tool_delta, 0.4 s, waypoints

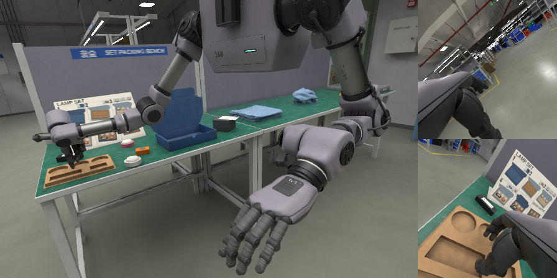R -596 357 835, 0 100 0, -39 0 92, 49, tips 15 15 124, 23 78 126, 5 79 125, -11 40 67, -27 38 60. L 56 300 284, -32 91 -25, 77 41 50, 96, tips 15 12 123, 26 -105 124, 5 -106 125, -16 -106 122, -40 -102 103. Base. Camera 410, -2 33 94, 100 7 0

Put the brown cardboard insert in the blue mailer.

R493512536500500502490t500505500i500495500m500495500r500500500l500500500 L500500501t500500500i500500500m500500500r500500500 B500500500
